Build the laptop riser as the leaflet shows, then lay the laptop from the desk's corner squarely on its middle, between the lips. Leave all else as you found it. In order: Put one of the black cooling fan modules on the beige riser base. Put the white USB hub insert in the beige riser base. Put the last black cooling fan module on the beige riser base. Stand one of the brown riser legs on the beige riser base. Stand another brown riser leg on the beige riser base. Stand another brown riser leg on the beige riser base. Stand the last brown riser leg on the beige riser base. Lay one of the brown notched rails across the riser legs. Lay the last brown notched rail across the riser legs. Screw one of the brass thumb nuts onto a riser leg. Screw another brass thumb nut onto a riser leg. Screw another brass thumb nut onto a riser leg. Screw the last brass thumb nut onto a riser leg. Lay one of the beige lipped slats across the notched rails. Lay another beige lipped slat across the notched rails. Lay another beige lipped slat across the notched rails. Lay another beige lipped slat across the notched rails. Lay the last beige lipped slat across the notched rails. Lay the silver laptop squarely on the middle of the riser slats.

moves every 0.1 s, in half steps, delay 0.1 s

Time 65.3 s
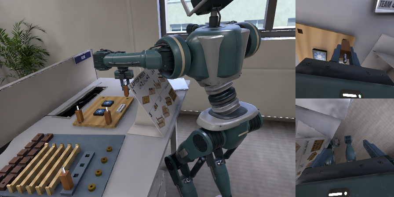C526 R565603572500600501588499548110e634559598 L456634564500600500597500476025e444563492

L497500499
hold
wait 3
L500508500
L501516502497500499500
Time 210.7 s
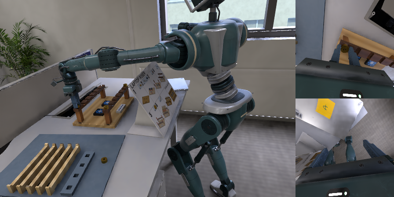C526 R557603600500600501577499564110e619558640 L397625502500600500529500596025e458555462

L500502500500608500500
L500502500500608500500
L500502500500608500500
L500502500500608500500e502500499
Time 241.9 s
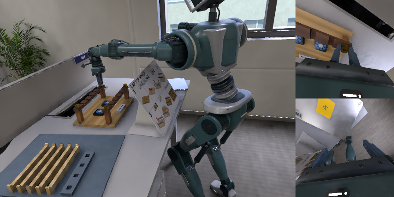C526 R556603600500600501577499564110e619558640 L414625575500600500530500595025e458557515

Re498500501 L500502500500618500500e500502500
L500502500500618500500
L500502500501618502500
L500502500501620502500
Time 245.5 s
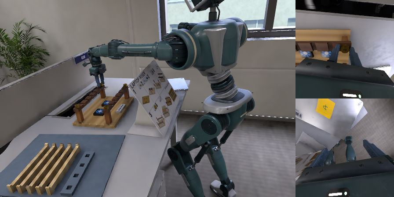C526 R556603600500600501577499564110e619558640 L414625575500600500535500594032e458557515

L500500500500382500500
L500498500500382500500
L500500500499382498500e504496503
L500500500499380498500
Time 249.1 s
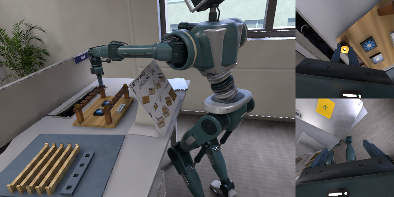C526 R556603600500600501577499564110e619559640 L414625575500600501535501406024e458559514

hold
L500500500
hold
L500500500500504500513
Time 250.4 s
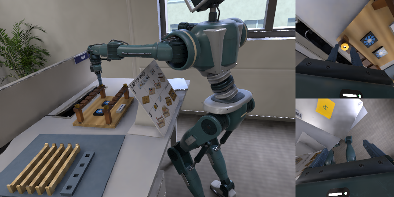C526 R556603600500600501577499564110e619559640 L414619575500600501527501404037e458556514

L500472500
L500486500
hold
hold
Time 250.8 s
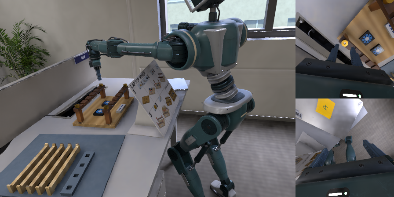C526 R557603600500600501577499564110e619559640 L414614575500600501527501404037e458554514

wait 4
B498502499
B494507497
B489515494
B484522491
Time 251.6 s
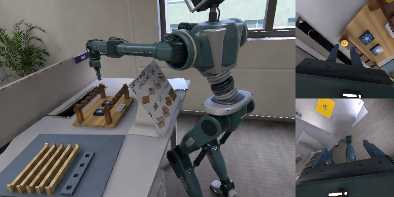C526 R557603598500600501577499564110e619559635 L414614574500600500526500404037e457554511

B480528488
B478531487
B477532486
B478531487
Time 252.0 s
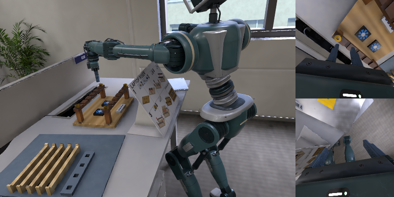C526 R556603584500600501579499561110e620559618 L412614565500600501523500403037e453554500

B481527488
B484522491
B489515494
B494508497
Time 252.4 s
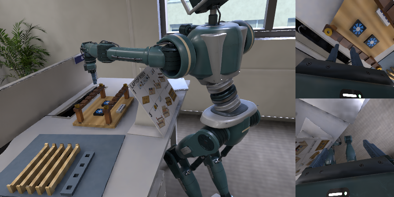C526 R554603571500600501581499558110e619559605 L410614557500600501520501402037e449554492

B501501496
B507498492
B510497490
hold
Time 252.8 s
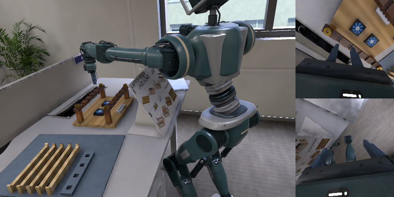C526 R555603571500600501582499557110e620559605 L410614559500600501518501402037e448554494

hold
hold
hold
hold
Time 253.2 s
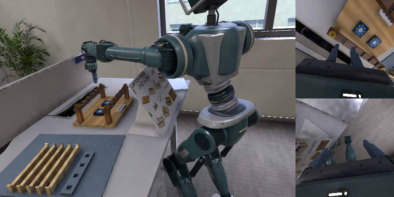C526 R555603573500600501583499556110e621559606 L411614562500600501517501401037e448554497

hold
L500496500
L501478497
L500460488500498500492
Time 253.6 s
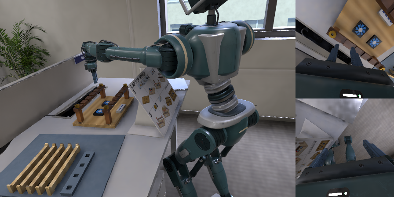C526 R555603573500600501583499556110e621559606 L411614562500600501517501401037e448554497

L497462454500488500500
L495478416500480500500
L493500389500474500500
L495516377500472500500e479502372
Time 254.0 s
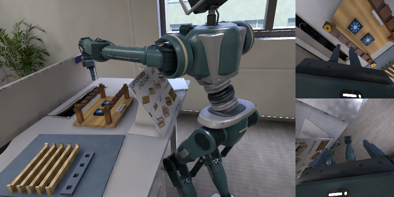C526 R555603573500600501583499556110e621559606 L410607549500600501528501404029e442551478

L495524372499472498500e492504374
L497526371499470498500
L495526372499470498500
L494524370500470500500
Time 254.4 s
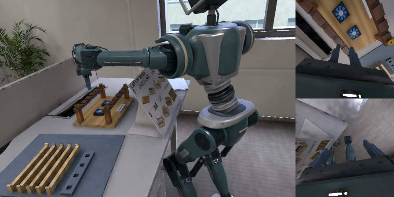C526 R555603573500600501583499556110e621559606 L409612521500600501549501413029e442553450

L495524372498470501500
L495526372497472499500
L495526372499472498500
L495526372499470498500
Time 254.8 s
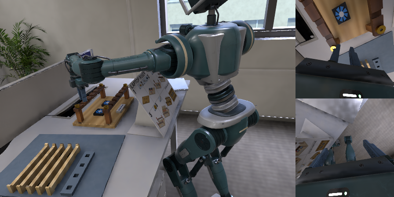C526 R555603573500600501583499556110e621559606 L408617496499600500565501424029e448557433

L495524372499470498500
L495524372500470500500e555522430
L495526372500470500500e556524437
L496528374500472500500
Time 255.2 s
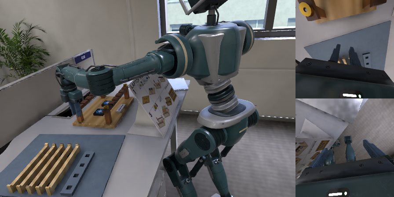C526 R555603573500600501583499556110e621559606 L407622468500600501580500441029e459562414

L495528372497472499500
L495526372497470499500
L496526374500470500500e543510467
L497526376500472500500e538514474
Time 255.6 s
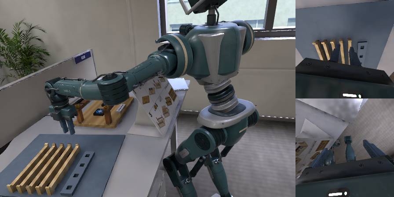C526 R555603573500600501583499556110e621559606 L405629436500600500593500463029e473565402

L496524386500474500500e525512484
L496520402500476500500e519506489
L498516426498482501500
L499510453498490501500
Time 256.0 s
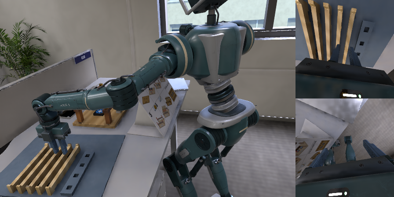C526 R555603573500600501583499556110e621559606 L404634412500600501598500481029e477567399

L500504475
L501502493500498500500
L500500500
hold
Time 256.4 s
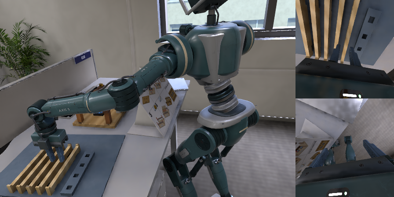C526 R555603573500600501583499556110e621559606 L404635408500600501599500484029e477567399

hold
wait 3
L504516500
L508534498500498500500
L509544495
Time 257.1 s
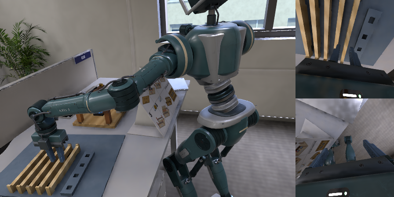C526 R555603573500600501583499556110e621559606 L405637408500600500599500485029e478568399

L505548497
L502544499
L498534501500500500478
L500518500
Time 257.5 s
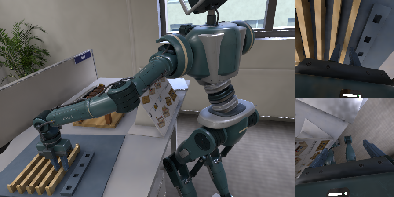C526 R555603573500600501583499556110e621559606 L406647407500600500599500485028e477569400

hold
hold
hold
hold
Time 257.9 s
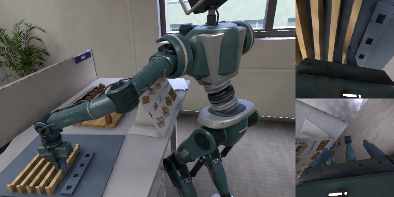C526 R555603573500600501583499556110e621559606 L406648407500600500599500485013e476570400

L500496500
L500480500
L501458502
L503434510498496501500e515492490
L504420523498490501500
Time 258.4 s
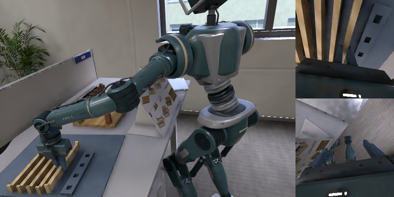C526 R555603573500600501583499556110e621559606 L406644407500600500599500485013e477568399

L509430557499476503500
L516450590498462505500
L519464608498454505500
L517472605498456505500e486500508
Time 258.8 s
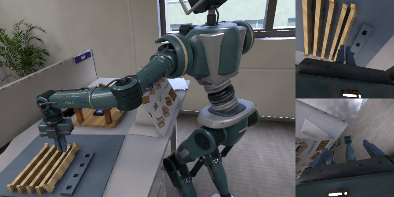C526 R555603573500600501583499556110e621559606 L409628422496600498600504507003e480565397

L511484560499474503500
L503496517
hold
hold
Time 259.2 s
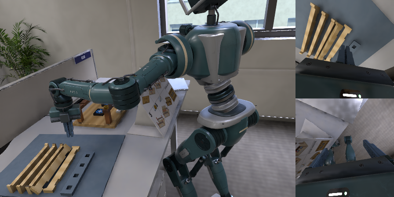C526 R555603573500600501583499556110e621559606 L411625433495600497597506523003e478566398

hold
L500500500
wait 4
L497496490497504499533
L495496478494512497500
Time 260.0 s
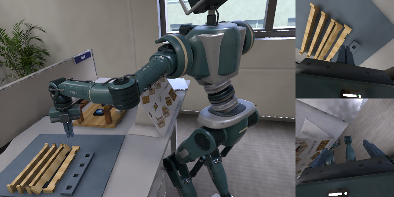C526 R555603573500600501583499556110e621559606 L410625433495600497597506522007e478566398

L489522460488522495500
L483550445484530493500
L481562442483532494500
L482558446484530495500
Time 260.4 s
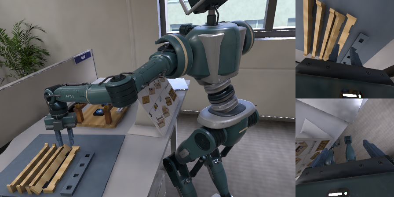C526 R555603573500600501583499556110e621559606 L407633422498599487600502501036e475564400

L487546457486522496500
L492530473492516498500e494508506
L495514487e497506502
L498504497
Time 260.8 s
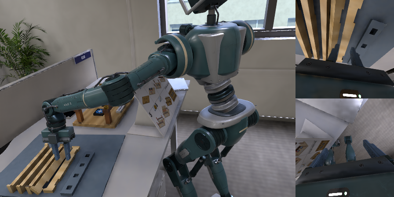C526 R555603573500600501583499556110e621559606 L405641415498598480599500489036e473564402

hold
hold
hold
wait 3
L502516499
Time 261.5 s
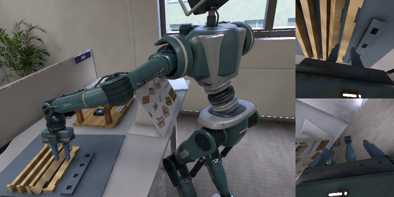C526 R555603573500600501583499556110e621559606 L405641415498598480599500489036e473564402

L503532498
L502534499499502503500
L500526500
L500520500500500500500
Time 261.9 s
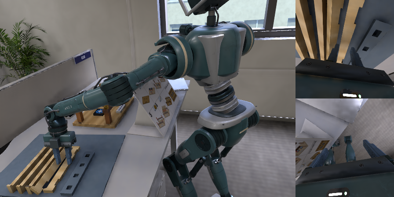C526 R555603573500600501583499556110e621559606 L405646415497598480599500488036e472564402

L500518500
hold
hold
L500500500
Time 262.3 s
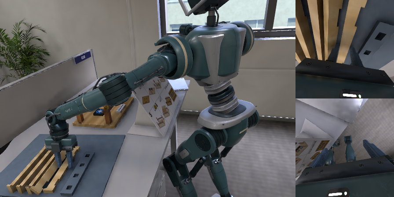C526 R555603573500600501583499556110e621559606 L405650415497598480599500488036e471564403

L500500500500500500481
hold
L500500500
hold
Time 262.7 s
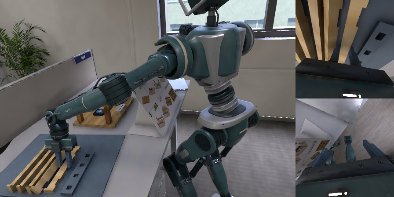C526 R555603573500600501583499556110e621559606 L405650415497598480599500488028e471564403

hold
hold
L504492500
L506480499
L504464500
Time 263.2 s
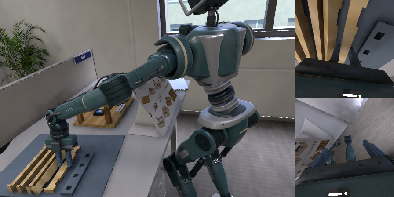C526 R555603573500600501583499556110e621559606 L406648415497598480599500488027e472564402

L502456499
L500460500
L500468500e510506494
L500482500e507508496
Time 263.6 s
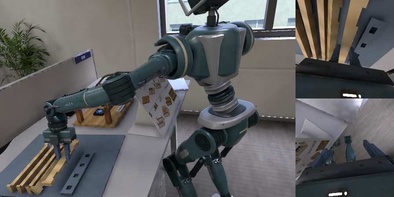C526 R555603573500600501583499556110e621559606 L406640415497598480599500488027e474563401

hold
hold
hold
hold
L490494503501496506500
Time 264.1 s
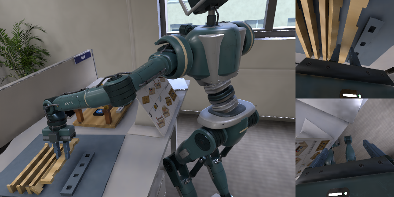C526 R555603573500600501583499556110e621559606 L406638415497598480599500488027e475564400

L481490506501494513500
L470486508502490520500
L463482507502486524500
L458480507501486527500
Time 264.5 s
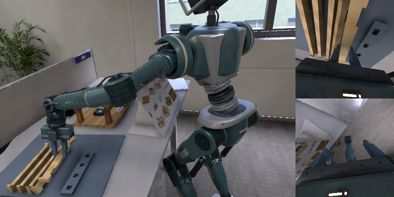C526 R555603573500600501583499556110e621559606 L401636416488597481599512494027e475564400

L456482508500486530500
L457484505499484530500
L460486502498484529500
L463488500497484527500
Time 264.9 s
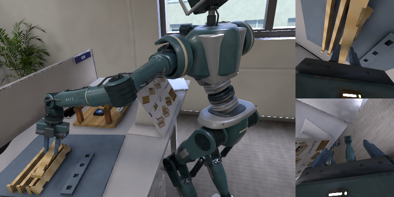C526 R555603573500600501583499556110e621559606 L393633418471593479595530504027e475564400

L466492496497484527500
L468494495496484530500
L467494493495484528500
L468492492493484529500e494510506
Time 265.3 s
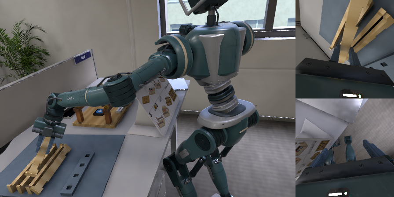C526 R555603573500600501583499556110e621559606 L384631417453583471584552515027e474564401

L470492491491486530500
L471488493491488530500
L471484493491490530500
L472478495491494530500
